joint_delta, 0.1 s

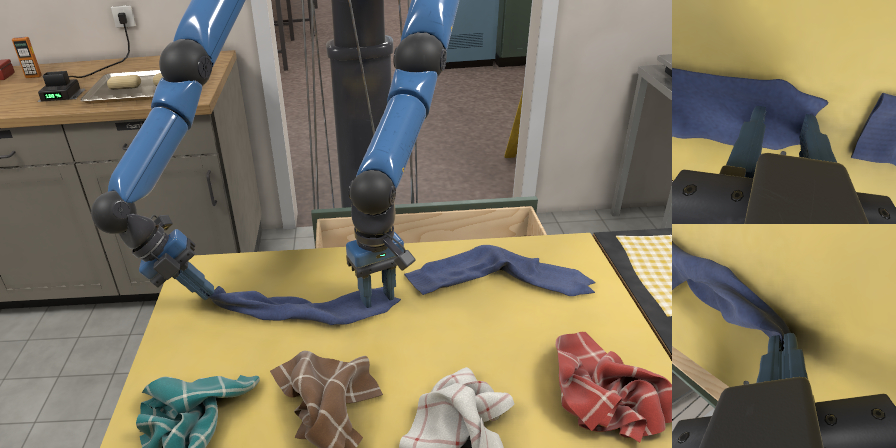R joints 25 49 14 32 -81 -50, 591 -327 835, 0 57 -82, 26 -79 -55, 3. L joints -22 45 27 0 -72 -135, 608 1 815, 0 0 -100, -39 92 0, 37. Torso joints 742. Base. Camera 1493 -18 1547, -84 -4 -54, -1 100 -7

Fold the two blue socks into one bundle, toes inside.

R500506487501505496497 L500501498500501500496 B500500500
